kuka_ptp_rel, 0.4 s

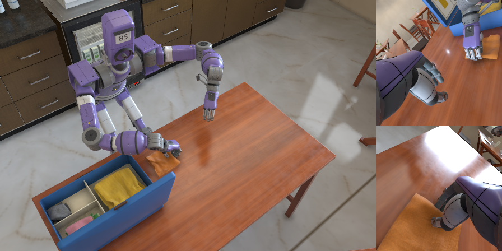R joints 109 26 -75 82 95 -68 -40, 558 5 16, 0 -4 -100, 1 100 -4, 19, tips 15 29 124, 21 64 125, 4 62 125, -13 64 121. L joints 126 66 -74 101 101 -64 -11, 565 234 173, 6 -6 -100, -70 71 -9, 22, tips 15 -28 124, 21 -65 125, 4 -66 125, -13 -66 121. Torso joints 265. Base. Camera 1401 -590 1486, -49 41 -77, 61 79 3

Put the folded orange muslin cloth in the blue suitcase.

R: PTP_REL {A1 -0.23, A2 0.70, A3 0.22, A4 0.21, A5 0.18, A6 -0.16, A7 -0.54}
R: GRIP(8.1)
R: SET_thumb({thumb_x 0.1, thumb_y 3.2, thumb_z 0.1})
R: SET_index({index_x 0.0, index_y -5.7, index_z 0.1})
R: SET_middle({middle_x 0.0, middle_y -5.8, middle_z 0.2})
R: SET_ring({ring_x 0.0, ring_y -4.9, ring_z 0.0})
L: GRIP(22.8)
